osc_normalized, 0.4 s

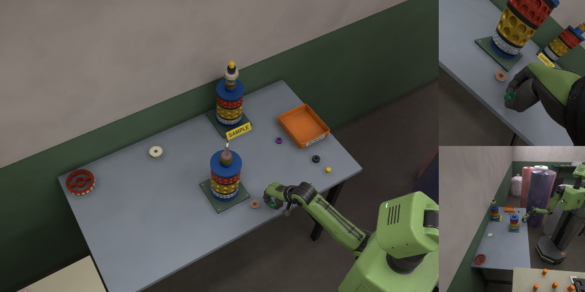R 494 -195 30, 0 0 -100, 99 -13 0, 16, tips 15 31 124, 24 61 126, 7 63 126, -10 40 60. Base. Camera 123 600 1590, 37 -45 -81, -76 -65 2

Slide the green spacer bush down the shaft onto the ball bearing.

[0.095, 0.002, 0.481, -0.008, 0.010, -0.025, 0.98, 0.000, 0.000, 0.000, 0.000, 0.000, 0.000, 0.000, 0.000, 0.000, 0.000, 0.007, -0.018, 0.000, 0.000, 0.000]
